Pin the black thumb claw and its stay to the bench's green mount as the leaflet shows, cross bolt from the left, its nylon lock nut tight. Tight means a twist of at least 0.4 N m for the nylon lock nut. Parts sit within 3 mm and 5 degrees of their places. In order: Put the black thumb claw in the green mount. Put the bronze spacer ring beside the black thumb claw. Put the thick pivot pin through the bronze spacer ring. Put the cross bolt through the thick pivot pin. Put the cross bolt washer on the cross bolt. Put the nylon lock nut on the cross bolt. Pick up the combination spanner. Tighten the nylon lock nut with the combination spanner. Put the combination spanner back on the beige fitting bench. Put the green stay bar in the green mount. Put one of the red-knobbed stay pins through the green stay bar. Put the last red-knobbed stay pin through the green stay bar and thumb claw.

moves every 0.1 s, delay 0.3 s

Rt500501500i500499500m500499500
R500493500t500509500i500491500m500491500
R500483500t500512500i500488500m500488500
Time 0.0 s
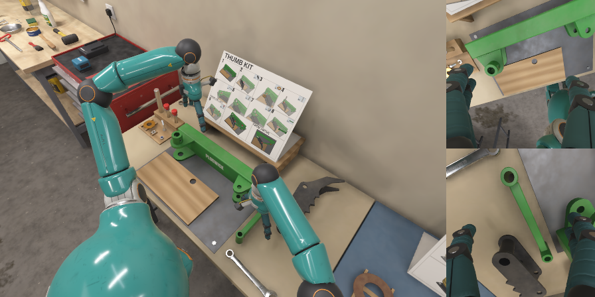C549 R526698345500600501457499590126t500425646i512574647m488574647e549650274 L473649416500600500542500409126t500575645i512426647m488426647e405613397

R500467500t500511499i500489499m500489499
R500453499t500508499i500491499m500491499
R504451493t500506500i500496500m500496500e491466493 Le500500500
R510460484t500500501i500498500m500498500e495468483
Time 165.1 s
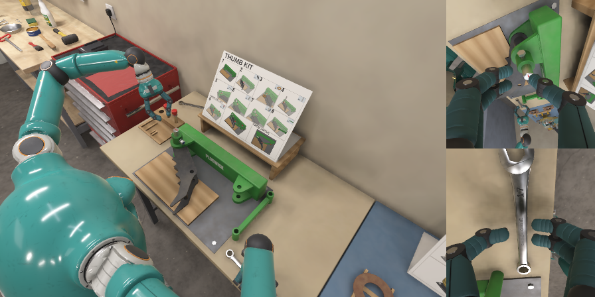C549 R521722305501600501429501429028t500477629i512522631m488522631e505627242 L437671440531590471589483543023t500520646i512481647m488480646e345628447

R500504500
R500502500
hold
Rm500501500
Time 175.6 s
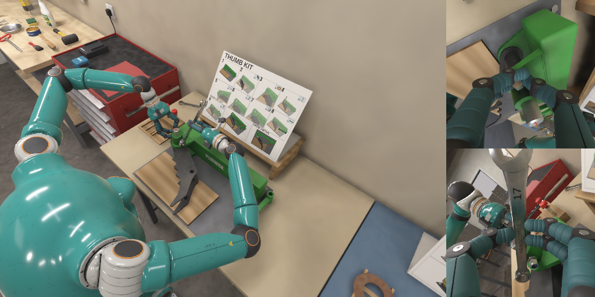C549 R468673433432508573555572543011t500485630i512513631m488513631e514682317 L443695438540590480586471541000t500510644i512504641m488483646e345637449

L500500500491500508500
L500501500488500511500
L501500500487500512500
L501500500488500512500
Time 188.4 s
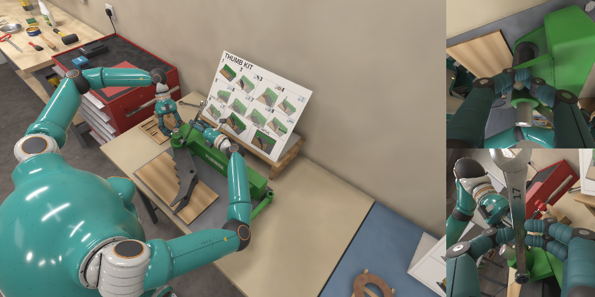C549 R468678439429502571550573548011t500484630i512513630m488512631e508688323 L443695439519589459590501544000t500510645i512505641m488485646e358639451

R500500499 L501501500492500508500
L501501500491500509500
L500501500492500508500
L500500500494500506500
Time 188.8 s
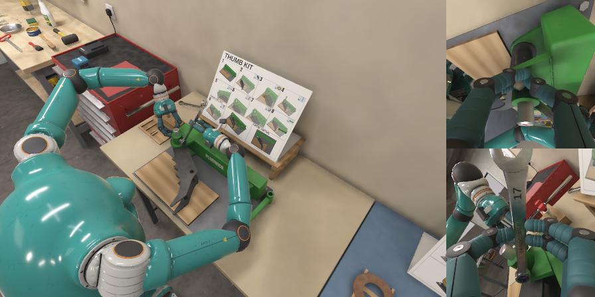C549 R468678438429502571550573548011t500485630i512513630m488513631e508688323 L443695439518589458590503544000t500510645i512505641m488485646e360640451

L499500499499500501500
L499500498504500496500
R500499500m500492495 L498499498507500493500
L498499498509500492500
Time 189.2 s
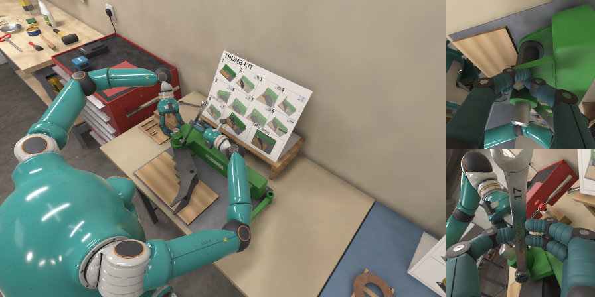C549 R468678438430502571550573547011t500485630i512513630m488513631e508688323 L443695439510585449589516543000t500510645i512505641m488484646e365641450

L498499498509500492500
R499499499 L499500499506500494500e486493499
L499500499501500499500
L500500500496500504500
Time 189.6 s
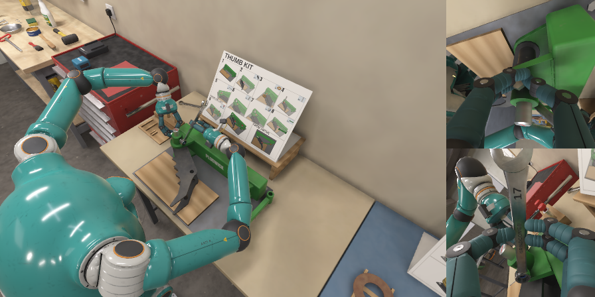C549 R468678438429502571550573548011t500485630i512513630m488513631e508688323 L443695439519589459590502544000t500510645i512505641m488485646e358639451

L500501500492500507500
L500501500491500508500
hold
hold
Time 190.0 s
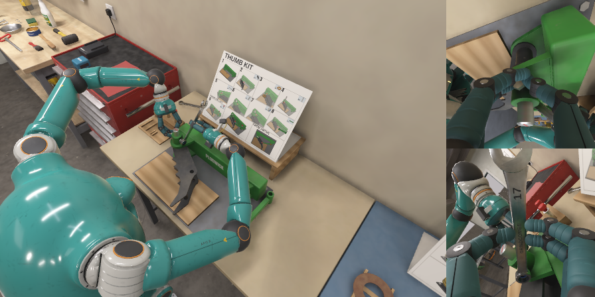C549 R468678438429502571550573548011t500485630i512513631m488513631e508688323 L443695439518589458590503544000t500510645i512505641m488485646e360639450

L499499499502500499500
L499499499503500497500
L499500499503500497500
L499500499
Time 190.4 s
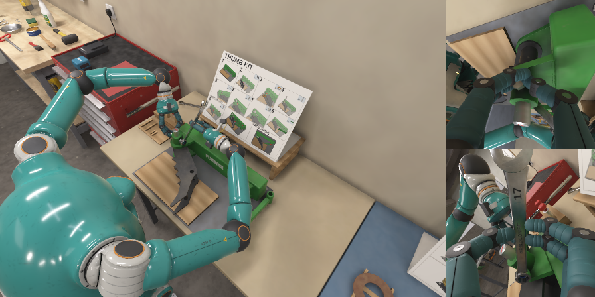C549 R468678438429502571550573547011t500485630i512513630m488513631e508688323 L443695439513587452589510544000t500510645i512505641m488484646e362639450

hold
hold
R499500500500500499500t500511492i500492496m500490494
R499499500500501498500t500512492
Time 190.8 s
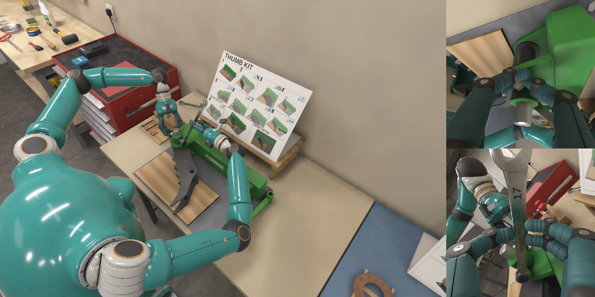C549 R468678438429502571550573548011t500485630i512513630m488513631e508688323 L443695439516588455590506544000t500510645i512505641m488484646e361639450

R498499500499502497500i500491496
R497499501
R497500502499501499500
R497500502499500500500
R498500502499500500500
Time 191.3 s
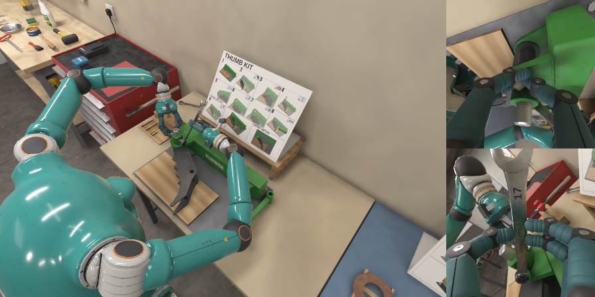C549 R468678439431505572553571546011t500485630i512513631m488513631e509686323 L443695439516588455590506544000t500510645i512505641m488484646e361639450

hold
hold
hold
Lt500489495i500504498m500513495
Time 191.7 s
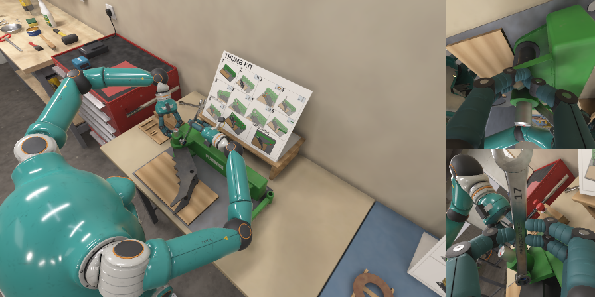C549 R467678440431506572553572545011t500485630i512513631m488513631e509686323 L443695439516588455590506544000t500510645i512505641m488484646e361639450

Lt500501500i500501500m500501500
Lt500501500i500498500m500499500
Lt500502500i500497500m500497500
Lt500502500i500496500m500496500
Lt500507500i500486502m500492500
